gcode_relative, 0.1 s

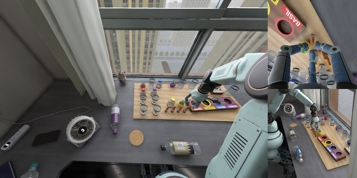R 417 -197 133, 0 0 -100, -41 91 0, 21, tips 0 -22 145, 14 8 145, -14 8 145. Base. Camera 55 212 691, 67 1 -74, 2 -100 0

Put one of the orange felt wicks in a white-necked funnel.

G91 G1 X0.1 Y0.5 Z-10.6 A0.0 B0.0 C0.0 S12.4
M100 (thumb) 0.0 0.9 -0.2
M100 (index) -1.1 -0.6 -0.5
M100 (middle) 1.1 -0.6 -0.5
